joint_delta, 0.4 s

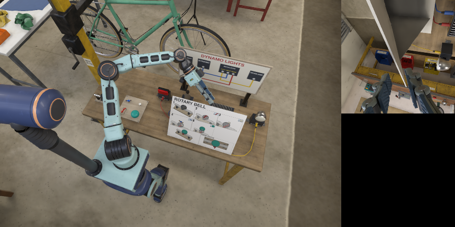R joints -32 60 -84 92 9 59 39, 440 -348 1161, -32 -74 -60, 89 -1 -46, 28. Torso joints 399. Base. Camera -160 -368 2066, 44 19 -88, 33 -94 -4

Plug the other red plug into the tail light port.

R492510503524501478509500 B500500500
